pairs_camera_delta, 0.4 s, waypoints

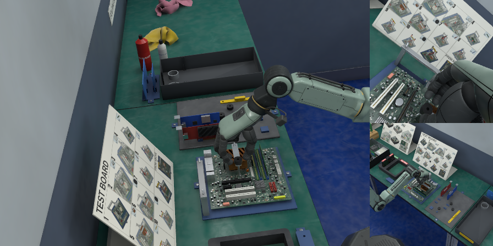R 154 98 1331, 12 79 61, -99 13 4, 30, tips 20 32 148, 30 80 150, 8 80 150, -14 48 80. Base. Camera 991, -12 -79 -61

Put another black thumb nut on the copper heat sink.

position x=-6 y=-67 z=-5 rotation rx=+0.0 ry=+0.1 rz=-0.1 grip=-1 thumb thumb_x=+0 thumb_y=+0 thumb_z=+0 index index_x=+0 index_y=+0 index_z=+0 middle middle_x=+0 middle_y=+0 middle_z=-1 ring ring_x=+0 ring_y=+0 ring_z=+0 | base forward=+0 left=+0 turn_left=+0.0
